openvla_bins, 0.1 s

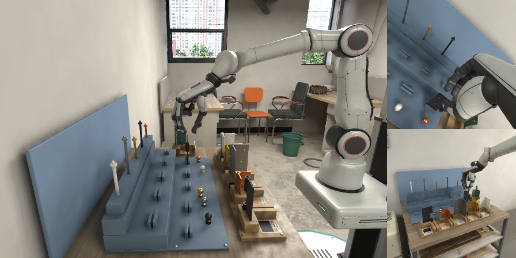R -17 -2 889, -8 96 28, -99 -4 -15, 18, tips 21 47 176, 33 87 178, 9 87 178, -14 57 94, -31 55 84. Base. Camera 359, 0 -96 -29

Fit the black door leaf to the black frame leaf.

127 139 131 128 132 129 34 128 128 128 128 128 128 128 128 128 128 128 128 128 128 128 128 128 128
